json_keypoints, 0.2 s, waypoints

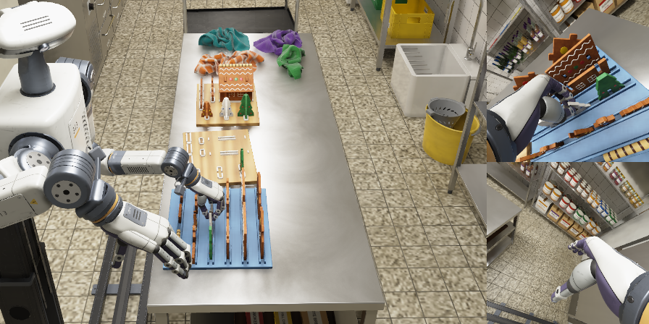R 365 -507 1430, 0 0 -100, 100 0 0, 96, tips 15 -12 123, 21 106 124, 4 106 125, -13 107 122, -28 104 102. L 438 185 933, -1 0 -100, -100 -1 1, 3, tips 15 -36 125, 24 -55 126, 6 -54 126, -10 -40 66, -21 -39 59. Base. Camera 511 -1254 2189, 1 81 -59, 100 -1 1
{"right": {"points": [365.4, -507.0, 1549.6, 307.4, -507.0, 1429.6, 423.4, -507.0, 1429.6], "thumb": [14.9, -12.0, 123.1], "index": [21.1, 105.7, 124.2], "middle": [3.9, 106.3, 125.3], "ring": [-12.6, 106.7, 121.6], "little": [-28.1, 104.4, 102.2]}, "left": {"points": [438.2, 185.7, 1053.4, 425.8, 185.3, 933.4, 449.2, 185.5, 933.3], "thumb": [15.1, -36.0, 124.7], "index": [23.9, -54.6, 125.7], "middle": [6.4, -54.2, 125.8], "ring": [-9.9, -40.1, 65.9], "little": [-21.3, -39.1, 59.3]}, "base": [0.0, 0.0, 0.000]}

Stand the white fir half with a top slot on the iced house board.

{"left": {"points": [438.1, 185.7, 1053.2, 427.4, 185.3, 933.2, 447.4, 185.5, 933.1], "thumb": [16.1, -50.0, 120.7], "index": [22.9, -49.6, 123.7], "middle": [5.4, -47.2, 122.8], "ring": [-9.9, -40.0, 63.0], "little": [-20.3, -39.1, 56.3]}}
